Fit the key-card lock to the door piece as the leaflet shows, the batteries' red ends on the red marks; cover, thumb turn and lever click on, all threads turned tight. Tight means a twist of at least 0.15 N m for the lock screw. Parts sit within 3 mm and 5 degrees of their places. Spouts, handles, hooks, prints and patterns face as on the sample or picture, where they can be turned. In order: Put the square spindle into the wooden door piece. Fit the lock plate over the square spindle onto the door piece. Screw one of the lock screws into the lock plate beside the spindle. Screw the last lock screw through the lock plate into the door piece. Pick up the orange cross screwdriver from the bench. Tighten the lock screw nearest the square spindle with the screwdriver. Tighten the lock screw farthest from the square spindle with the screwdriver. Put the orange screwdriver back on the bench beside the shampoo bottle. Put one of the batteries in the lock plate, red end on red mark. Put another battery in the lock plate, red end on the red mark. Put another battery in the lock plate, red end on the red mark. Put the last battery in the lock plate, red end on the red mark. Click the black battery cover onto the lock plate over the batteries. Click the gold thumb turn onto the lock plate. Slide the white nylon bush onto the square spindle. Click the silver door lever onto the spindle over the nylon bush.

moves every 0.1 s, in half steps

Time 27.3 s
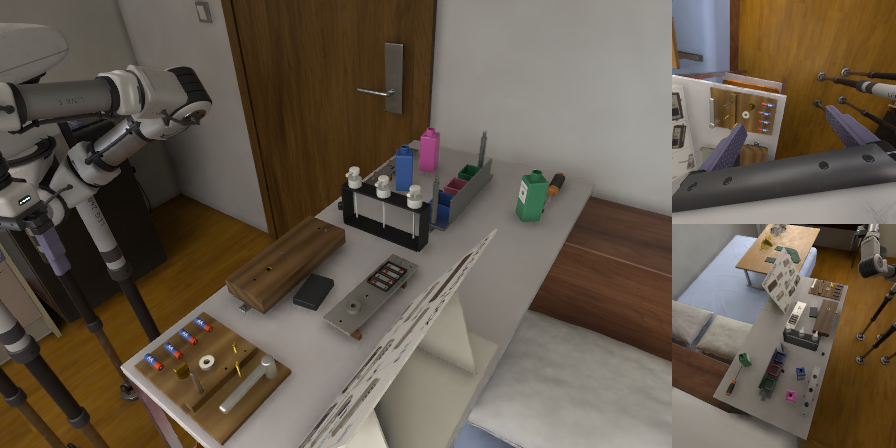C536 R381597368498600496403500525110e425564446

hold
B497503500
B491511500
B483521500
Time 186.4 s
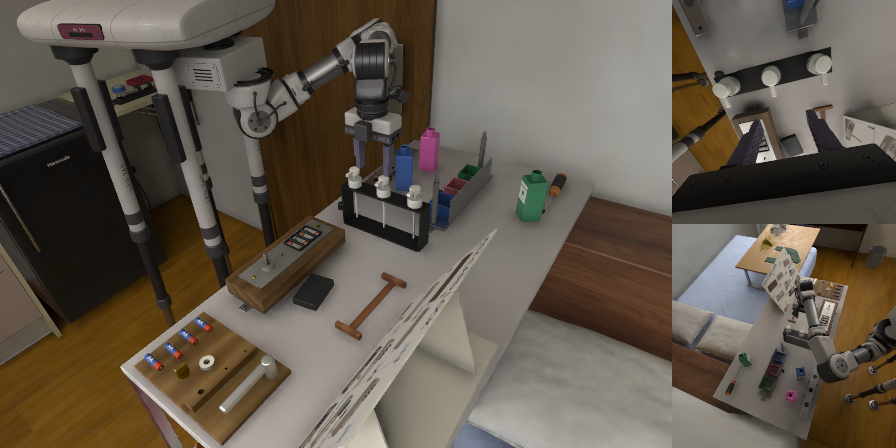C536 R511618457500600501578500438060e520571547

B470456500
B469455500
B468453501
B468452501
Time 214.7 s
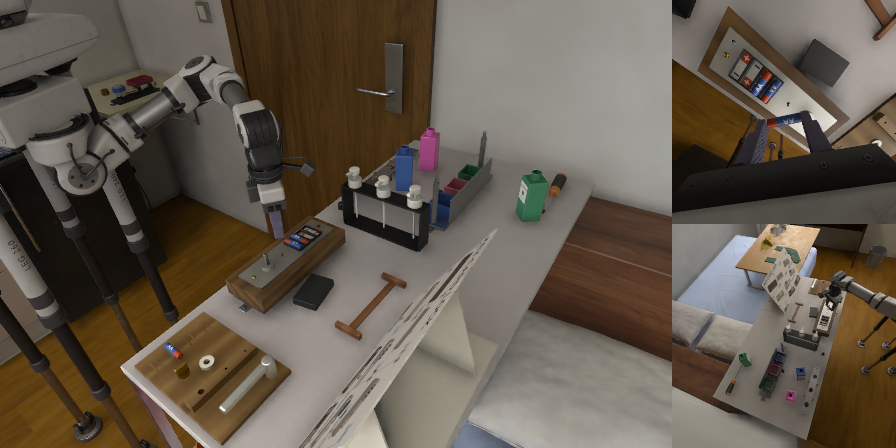C536 R461639440500600500533500406046e415578516

R570518579500410500500
R558536566500416498500
R538554542502436498500
R520558520500460500500
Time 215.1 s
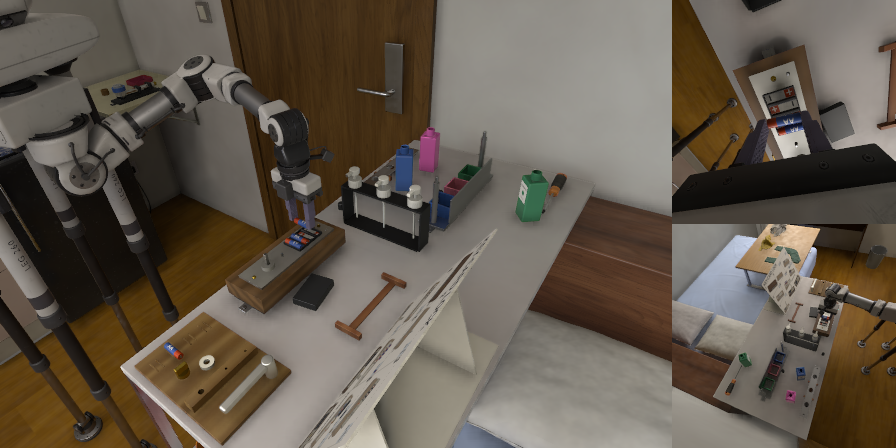C536 R471646451500600500575500434046e413578520

R505540507500482500500
hold
hold
hold
R500500498
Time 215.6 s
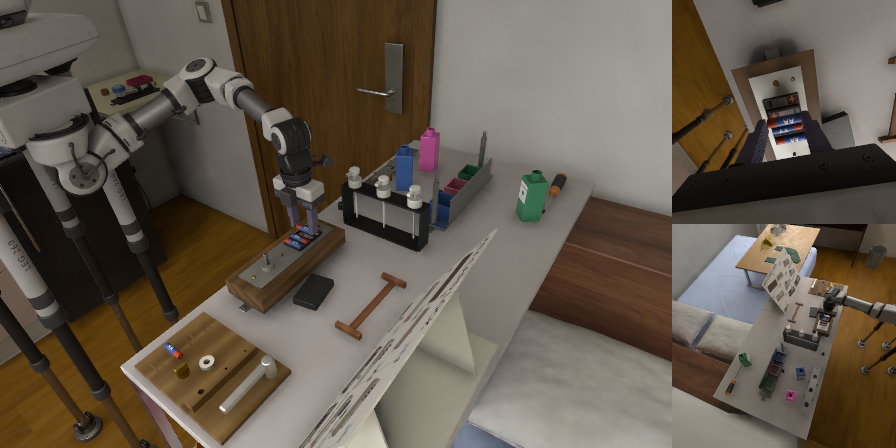C536 R472650452500600500579500438046e413580520

hold
hold
hold
R500506500
R500512500
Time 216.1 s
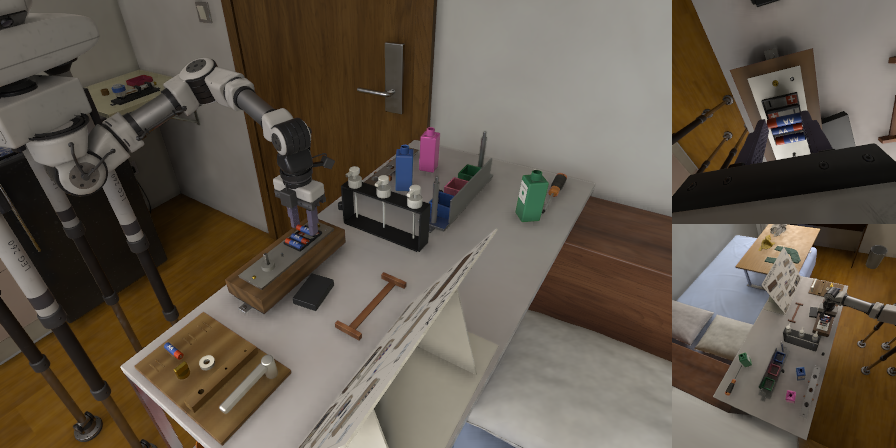C536 R472650451500600500578500438046e414580520

R500520498
R500526498
R500534500e506522503
R500538500
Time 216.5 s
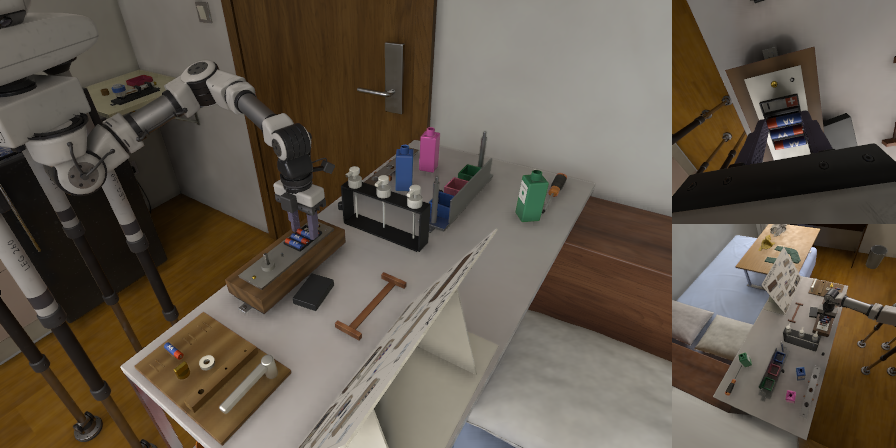C536 R472653451501600500578499438046e414582520

R502540500
R500536500
hold
hold
R500516500
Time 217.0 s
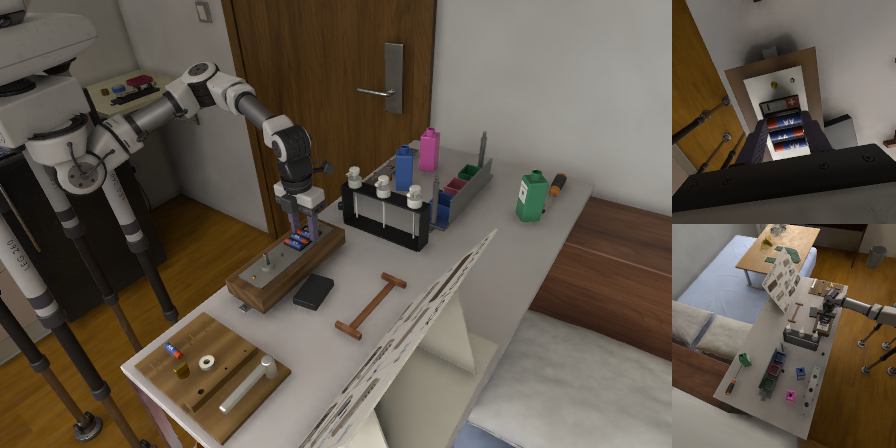C536 R472654451501600500578499438046e415583520

R500502500
R500498500
hold
R500496500500500500500
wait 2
R500498500500500500511
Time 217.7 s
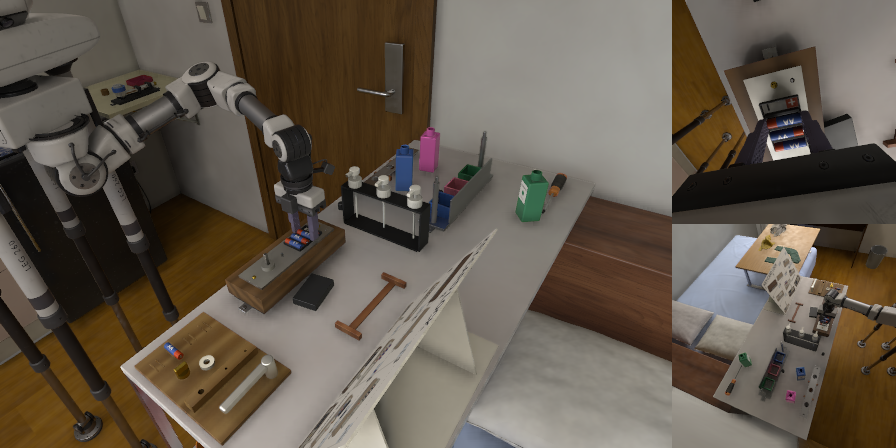C536 R472654451500600500578499438046e414583520

hold
hold
hold
R498486500500506500500
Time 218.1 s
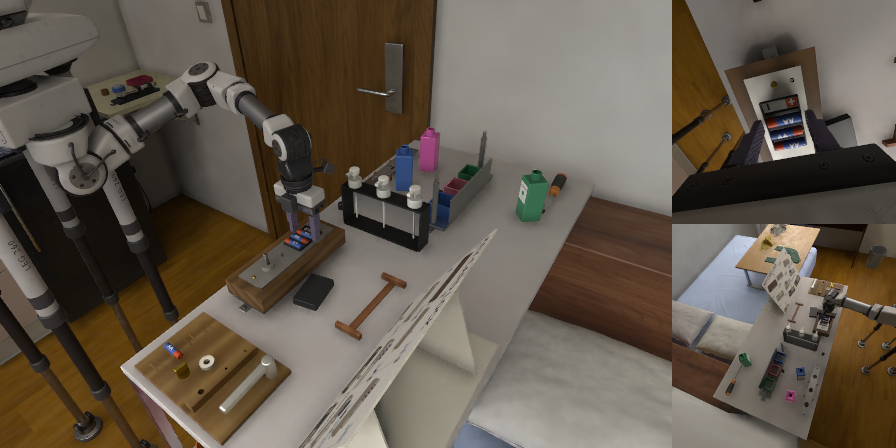C536 R472653451500600500578499438057e414582520

R496460496500516500500
R484440482500538500503
R468440461500566500500
R448458438500586500500
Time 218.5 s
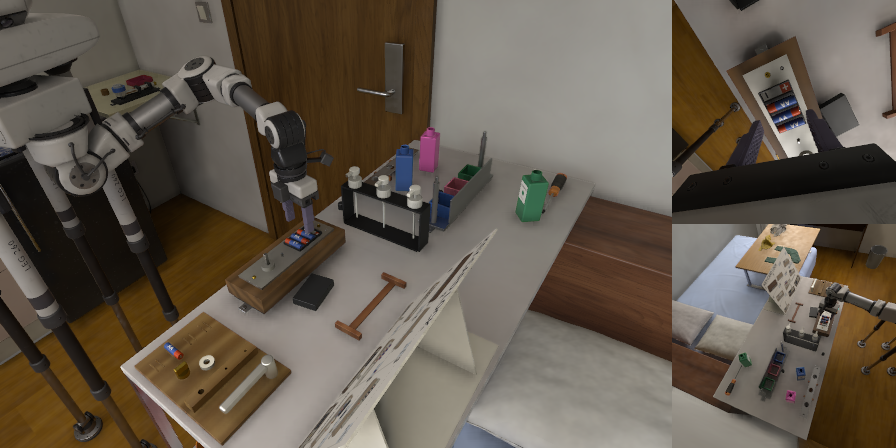C536 R469644448500600499561499421060e413579519

R435478423500596500500
R426494414500598500500
R425500410502600500500e531518467
R423502410502600500500
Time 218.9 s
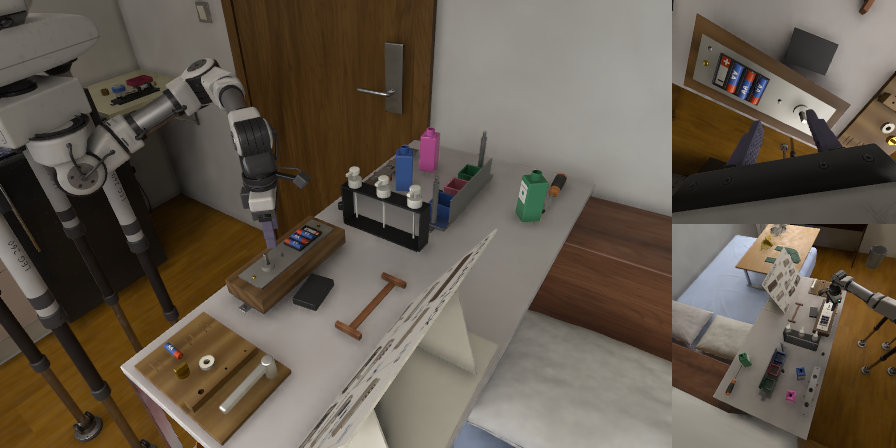C536 R455641432501600500498500400060e417580514

R423502410500600502500
R423500410500598502500
R425500410500598500500
R425500410500598500500
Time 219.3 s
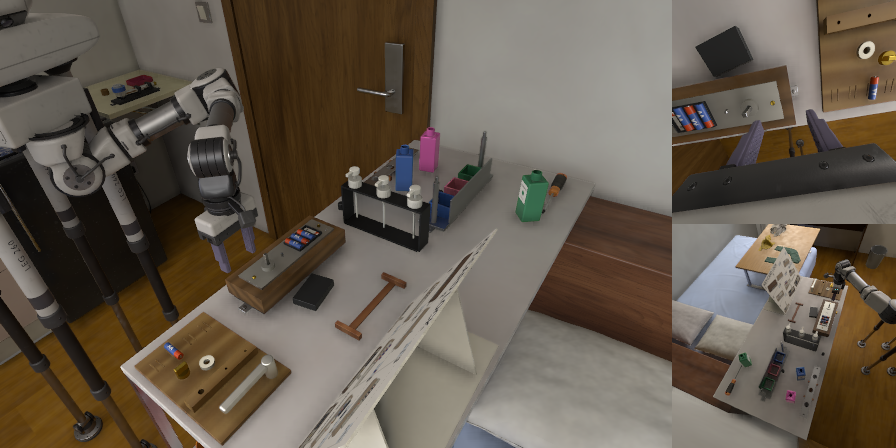C536 R439641414500600500435500424060e425583503

R425502410500598500500
R423500410500600502500
R422502412500600502500
R428508416500598500500
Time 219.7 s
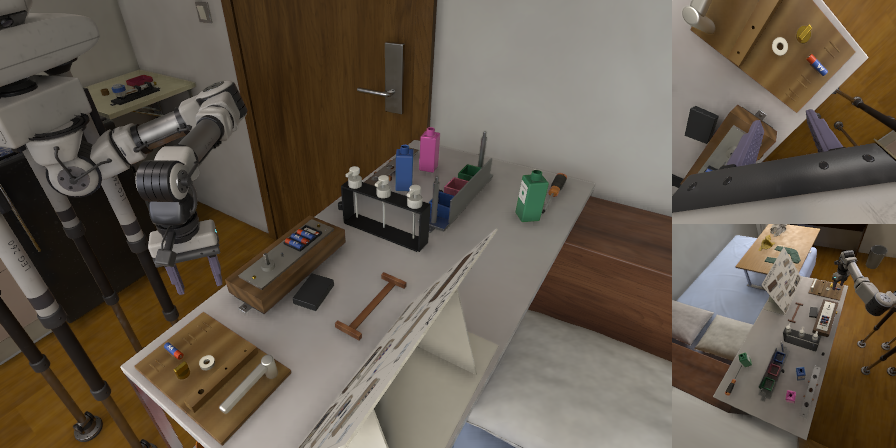C536 R425641398500600500403500475060e431585486

R437520425500598500500e523530416
R448542438500594500500e519544428
R459570450500584502500
R471582465500564500500
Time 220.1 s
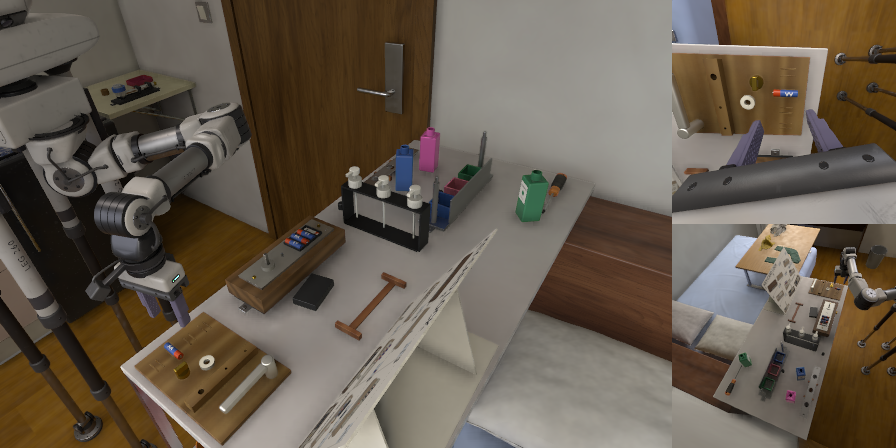C536 R412649384500600500411500546060e435593471

R484578482500540500500
R494554495498522500500
R500528500
hold
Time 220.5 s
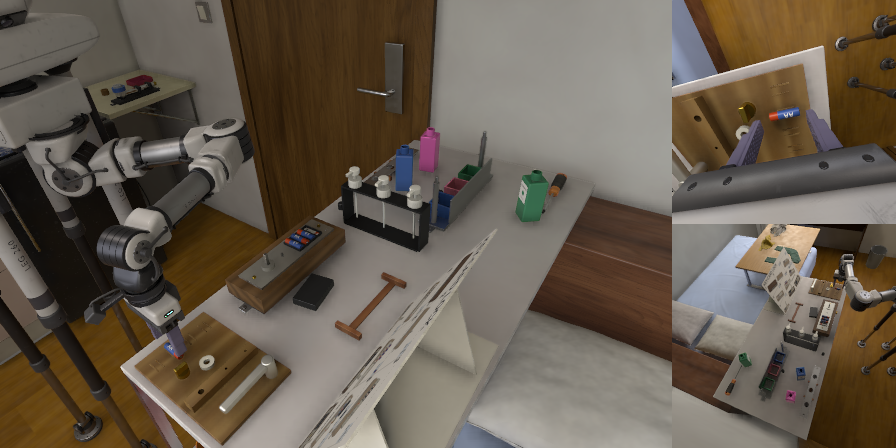C536 R410660381500600500422500563060e436599468

hold
hold
hold
R500510500
R500520500
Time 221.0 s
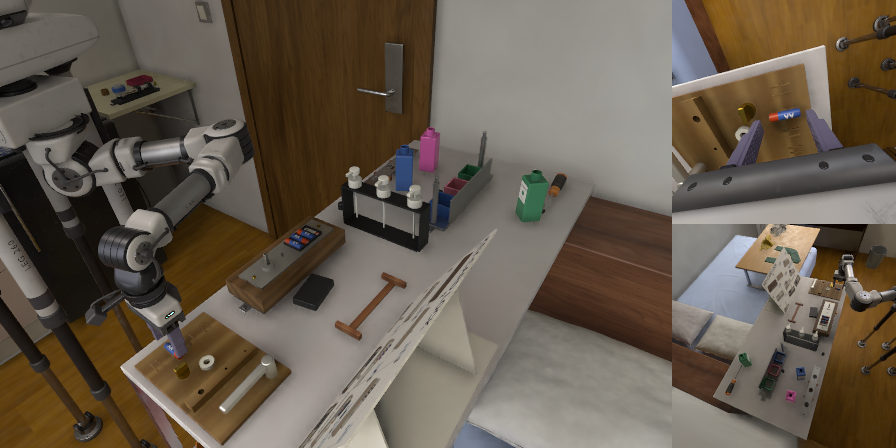C536 R410662381500600500422500563060e436599468

R498524500
R500520500
R500514500
hold
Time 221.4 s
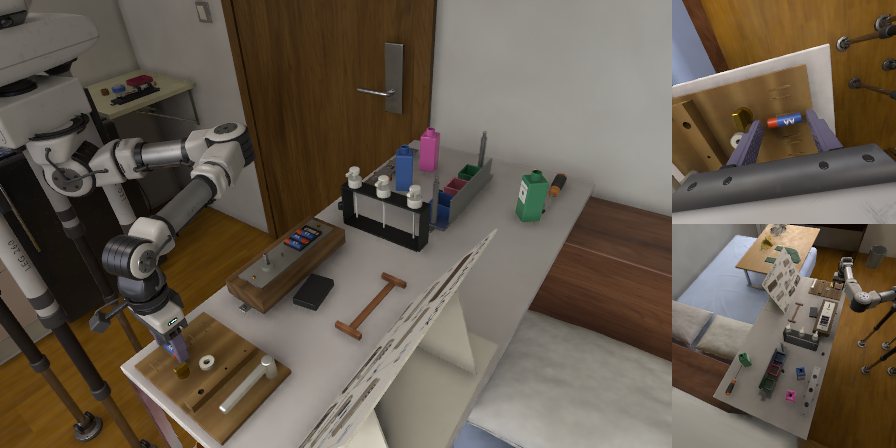C536 R410665381500600500422500563060e436601468

hold
R500500500500500500460
R500500500500500500460
R500500500500500500460
R500500500500500500460
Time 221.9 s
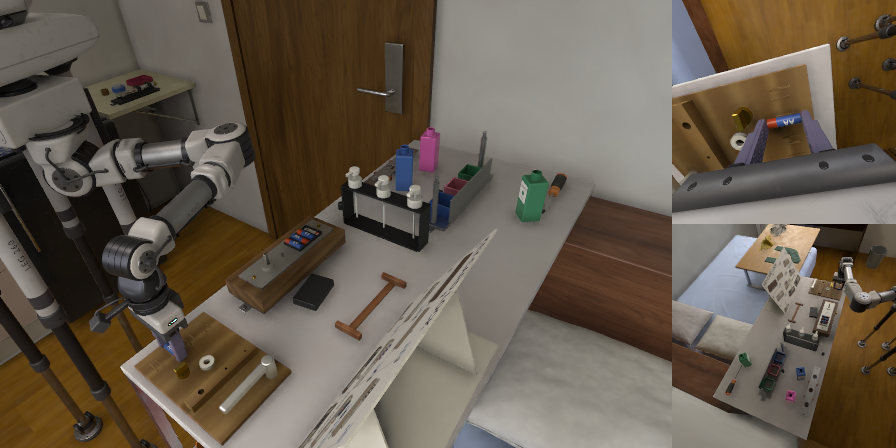C536 R410665381500600500422500563046e436601468

R500500500500500500460
R500500500500500500490
R500500500500500500490
R500500500500500500490
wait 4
R500474500
R500446502
R504414504
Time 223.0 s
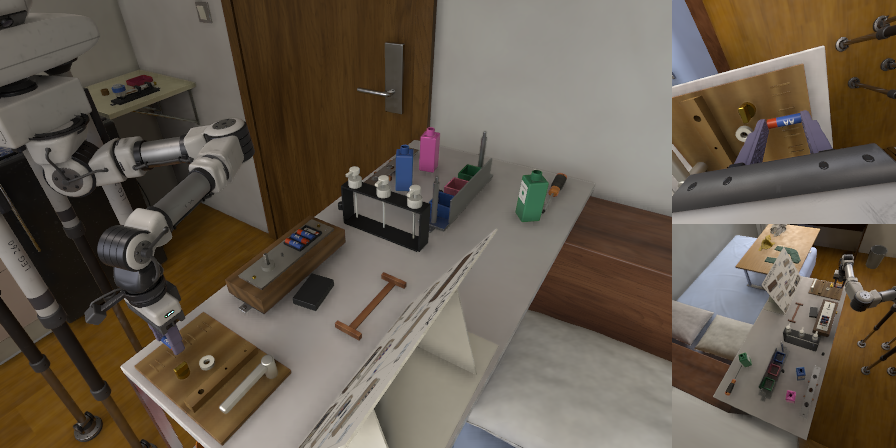C536 R410659381500600500422500563046e436599468

R509402511
R525402529
R541418548
R559446570
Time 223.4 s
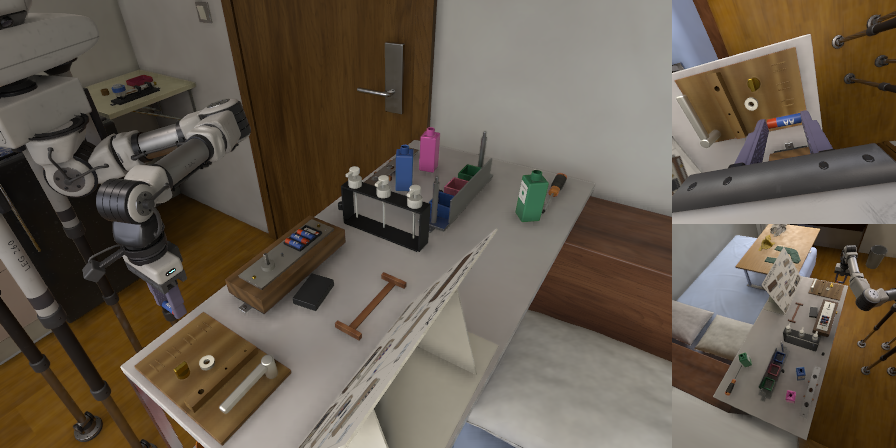C536 R416641388500600499422500563046e434590475

R568472581e485504587
R574492586e483516591
R574498586e479516586
R574500588e476514582
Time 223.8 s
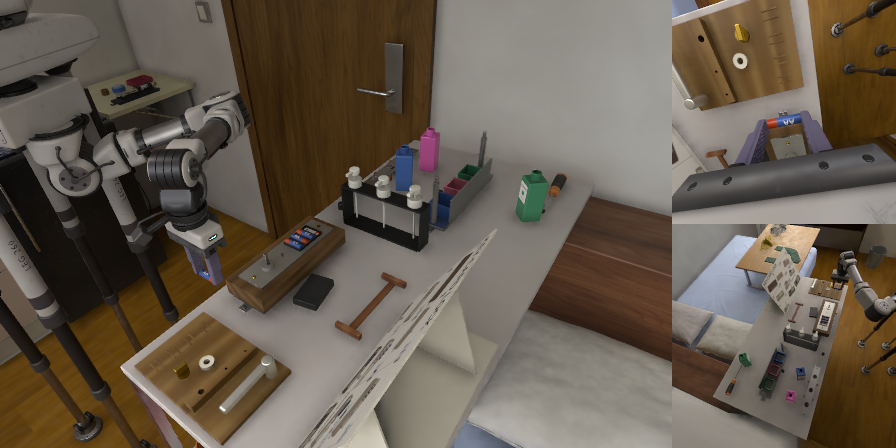C536 R431638405500600499422500563046e431592493

R574502588
R576502588
R576500588
R574500588e466492559
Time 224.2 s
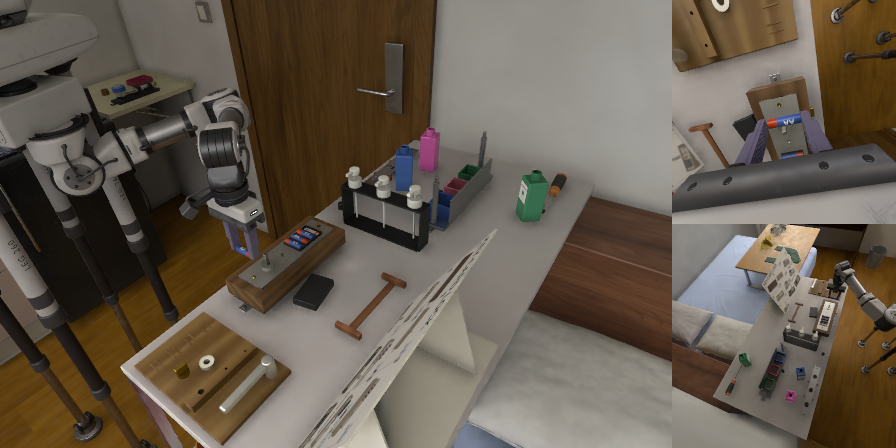C536 R446639422499600499422500563046e425595507

R572500586e465478553
R574500586e467480545
R574498586e472498541
R574500588500498500500
